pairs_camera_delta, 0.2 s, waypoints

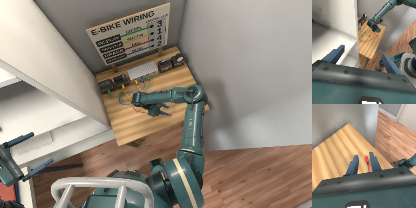R 61 39 942, 73 29 62, -12 94 -31, 32. L -415 159 568, 58 -40 71, 66 75 -11, 110. Base. Camera 1836, -1 -30 -95

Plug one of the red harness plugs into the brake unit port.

R: position x=+6 y=+9 z=+25 rotation rx=+0.0 ry=+1.9 rz=-0.6 | L: position x=+0 y=+0 z=+0 | base forward=+0 left=+0 turn_left=+0.0
